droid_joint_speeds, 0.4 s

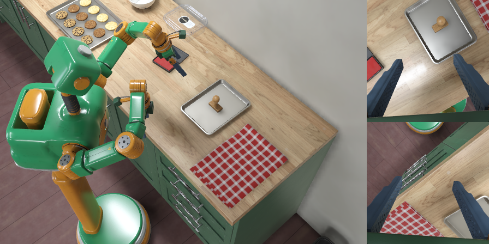R joints 113 -4 -78 86 -67 101 -85, 273 56 1107, 0 0 -100, 0 100 0, 80. L joints 124 61 -82 99 -89 112 54, 390 294 1187, 39 15 -91, 33 -94 -2, 80. Torso joints 844. Camera 519 -808 2439, -6 55 -83, 100 8 -2

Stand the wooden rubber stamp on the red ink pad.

[0.01, 0.00, 0.02, -0.02, 0.00, 0.03, -0.01, 0.00, 0.02, -0.02, 0.00, -0.05, 0.00, 0.02, -0.02, 0.00, -0.042]
